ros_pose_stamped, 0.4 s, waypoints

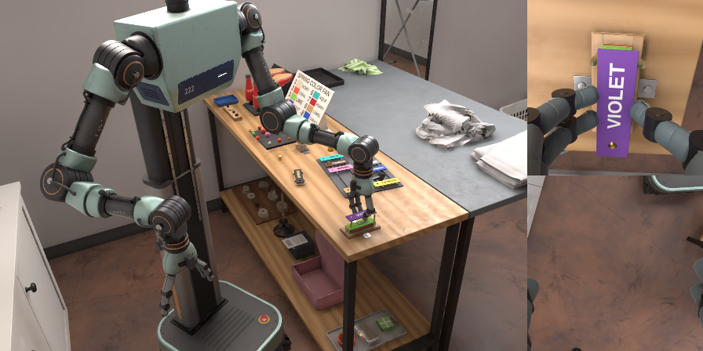R 347 -385 146, 0 0 -100, 0 100 0, 126, tips 0 -75 146, 12 74 147, -12 74 147. L 510 235 67, 0 0 -100, 87 -49 0, 25, tips 0 21 145, 12 -21 146, -12 -21 146. Base. Camera 1056 -906 976, -55 66 -51, 79 60 -7
right_pose: {position: {x: 0.3468, y: -0.3851, z: 0.1457}, orientation: {x: 0.000, y: -1.000, z: 0.000, w: 0.001}}
right_gripper: {position: 0.1261}
right_thumb: {thumb_x: 0.0000, thumb_y: -0.0749, thumb_z: 0.1456}
right_index: {index_x: 0.0115, index_y: 0.0737, index_z: 0.1467}
right_middle: {middle_x: -0.0115, middle_y: 0.0737, middle_z: 0.1467}
left_pose: {position: {x: 0.5096, y: 0.2354, z: 0.0672}, orientation: {x: -0.863, y: -0.505, z: -0.003, w: 0.001}}
left_gripper: {position: 0.0246}
left_thumb: {thumb_x: 0.0000, thumb_y: 0.0209, thumb_z: 0.1448}
left_index: {index_x: 0.0115, index_y: -0.0208, index_z: 0.1460}
left_middle: {middle_x: -0.0115, middle_y: -0.0209, middle_z: 0.1460}
base: {forward: 0.0000, left: 0.0000, turn_left: 0.000}

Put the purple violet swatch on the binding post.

right_pose: {position: {x: 0.3470, y: -0.3850, z: 0.1457}, orientation: {x: 0.000, y: -1.000, z: 0.000, w: 0.001}}
right_index: {index_x: 0.0115, index_y: 0.0736, index_z: 0.1468}
right_middle: {middle_x: -0.0115, middle_y: 0.0736, middle_z: 0.1468}
left_pose: {position: {x: 0.5098, y: 0.2356, z: 0.0543}, orientation: {x: -0.863, y: -0.506, z: -0.005, w: 0.001}}
left_gripper: {position: 0.0106}
left_thumb: {thumb_x: 0.0000, thumb_y: 0.0081, thumb_z: 0.1400}
left_index: {index_x: 0.0115, index_y: -0.0104, index_z: 0.1426}
left_middle: {middle_x: -0.0115, middle_y: -0.0104, middle_z: 0.1425}
base: {forward: 0.0000, left: -0.0002, turn_left: 0.000}
